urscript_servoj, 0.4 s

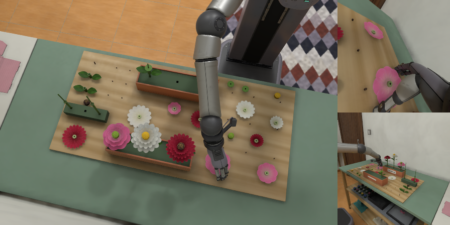R joints 89 27 53 52 -49 -24 -24, 679 -144 798, -1 0 -100, 86 50 -1, 81, tips 12 -16 100, 18 93 102, 4 95 103, -10 95 99. Torso joints 765. Base. Camera 885 -263 1859, -31 -8 -95, -22 98 -1
servoj([1.5535, 0.4631, 0.9185, 0.9051, -0.8521, -0.4257, -0.4200])
rq_move(0)
set_thumb([0.012, -0.016, 0.100])
set_index([0.018, 0.093, 0.102])
set_middle([0.004, 0.095, 0.103])
set_ring([-0.010, 0.095, 0.099])
set_torso([0.765])
set_base([0.000, 0.000, 0.0000])

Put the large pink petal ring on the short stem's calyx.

servoj([1.5516, 0.4627, 0.9193, 0.9023, -0.8517, -0.4278, -0.4217])
rq_move(22)
set_thumb([0.012, -0.008, 0.104])
set_index([0.018, 0.086, 0.105])
set_middle([0.003, 0.087, 0.106])
set_ring([-0.010, 0.087, 0.102])
